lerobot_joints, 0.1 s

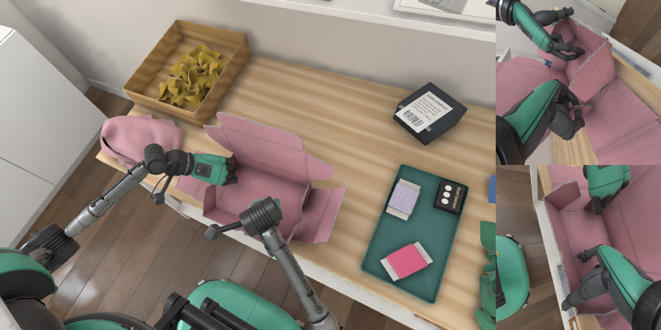R joints 34 23 -46 114 33 -97 13, 389 -38 34, -26 -24 -94, 69 63 -35, 94, tips 15 -10 124, 23 100 126, 6 98 125, -10 41 66, -21 39 60. L joints 17 36 -21 111 59 -60 -74, 496 136 32, 52 0 -85, -1 100 0, 0, tips 17 -39 107, 19 -53 107, 6 -45 62, -10 -43 56, -22 -42 51. Torso joints 231. Base. Camera 273 -211 776, 31 36 -88, 46 -87 -19
{"right_j1.pos": 34.2, "right_j2.pos": 23.3, "right_j3.pos": -46.5, "right_j4.pos": 114.3, "right_j5.pos": 33.5, "right_j6.pos": -96.7, "right_j7.pos": 13.0, "right_grip.pos": 98, "right_thumb_x.pos": 15.2, "right_thumb_y.pos": -9.8, "right_thumb_z.pos": 123.8, "right_index_x.pos": 23.2, "right_index_y.pos": 99.9, "right_index_z.pos": 126.1, "right_middle_x.pos": 6.2, "right_middle_y.pos": 97.8, "right_middle_z.pos": 124.8, "right_ring_x.pos": -10.1, "right_ring_y.pos": 40.6, "right_ring_z.pos": 65.6, "right_little_x.pos": -21.4, "right_little_y.pos": 39.4, "right_little_z.pos": 59.6, "left_j1.pos": 17.4, "left_j2.pos": 36.4, "left_j3.pos": -21.4, "left_j4.pos": 110.6, "left_j5.pos": 59.2, "left_j6.pos": -60.2, "left_j7.pos": -73.8, "left_grip.pos": 0, "left_thumb_x.pos": 17.2, "left_thumb_y.pos": -38.8, "left_thumb_z.pos": 106.5, "left_index_x.pos": 19.1, "left_index_y.pos": -52.8, "left_index_z.pos": 106.8, "left_middle_x.pos": 6.5, "left_middle_y.pos": -45.5, "left_middle_z.pos": 62.3, "left_ring_x.pos": -9.7, "left_ring_y.pos": -43.5, "left_ring_z.pos": 56.3, "left_little_x.pos": -21.9, "left_little_y.pos": -42.0, "left_little_z.pos": 51.0, "t1.pos": 231.5, "forward.pos": 0.0, "left.pos": 0.0, "turn_left.pos": 0.0}

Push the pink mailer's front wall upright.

{"right_j1.pos": 36.6, "right_j2.pos": 22.0, "right_j3.pos": -47.9, "right_j4.pos": 110.5, "right_j5.pos": 35.3, "right_j6.pos": -98.2, "right_j7.pos": 9.1, "right_grip.pos": 91, "right_thumb_x.pos": 15.2, "right_thumb_y.pos": -6.8, "right_thumb_z.pos": 123.8, "right_index_x.pos": 23.7, "right_index_y.pos": 99.3, "right_index_z.pos": 125.5, "right_middle_x.pos": 6.2, "right_middle_y.pos": 96.8, "right_middle_z.pos": 124.8, "right_ring_x.pos": -10.1, "right_ring_y.pos": 40.6, "right_ring_z.pos": 65.4, "right_little_x.pos": -20.6, "right_little_y.pos": 39.5, "right_little_z.pos": 59.0, "left_j1.pos": 17.6, "left_j2.pos": 36.2, "left_j3.pos": -21.6, "left_j4.pos": 110.2, "left_j5.pos": 59.1, "left_j6.pos": -60.4, "left_j7.pos": -73.8, "left_grip.pos": 0, "left_thumb_x.pos": 20.5, "left_thumb_y.pos": -58.8, "left_thumb_z.pos": 93.5, "left_index_x.pos": 24.3, "left_index_y.pos": -33.8, "left_index_z.pos": 91.8, "left_middle_x.pos": 6.5, "left_middle_y.pos": -45.5, "left_middle_z.pos": 62.3, "left_ring_x.pos": -9.8, "left_ring_y.pos": -43.6, "left_ring_z.pos": 56.1, "left_little_x.pos": -21.6, "left_little_y.pos": -42.0, "left_little_z.pos": 50.9, "t1.pos": 230.8, "forward.pos": 0.1, "left.pos": -0.1, "turn_left.pos": 0.0}
